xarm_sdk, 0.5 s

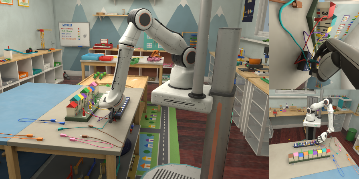R 435 147 811, -2 -83 -56, 100 -6 6, 0, tips 24 52 154, 26 81 156, 9 64 89, -14 61 79, -31 60 72. Base. Camera -274 1303 1338, 43 -86 -28, -89 -45 2
arm.set_servo_cartesian([434.8, 146.9, 811.4, 173.6, 55.6, 81.1])
arm.set_gripper_position(0)
arm.move_thumb(23.6, 52.0, 154.2)
arm.move_index(25.7, 80.9, 156.4)
arm.move_middle(9.2, 64.1, 89.0)
arm.move_ring(-14.0, 61.1, 79.2)
arm.move_little(-31.3, 59.6, 71.8)
base.move(0.0, 0.0, 0.0)

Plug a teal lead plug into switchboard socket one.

arm.set_servo_cartesian([434.4, 145.7, 810.1, 173.7, 55.5, 81.1])
arm.move_thumb(24.7, 57.0, 152.1)
arm.move_index(26.6, 75.1, 153.8)
arm.move_ring(-14.5, 61.0, 79.3)
arm.move_little(-30.7, 59.6, 71.8)
base.move(-0.1, -0.1, 0.0)
